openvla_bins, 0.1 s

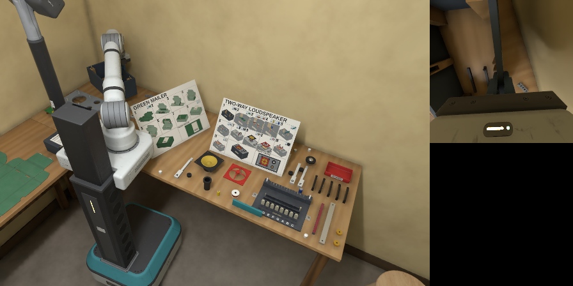R -594 -456 2006, -5 71 70, 73 -45 52, 10. Base. Camera 2012, 5 -73 -68

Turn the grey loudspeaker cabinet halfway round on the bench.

125 127 132 130 118 118 0 128 128 128
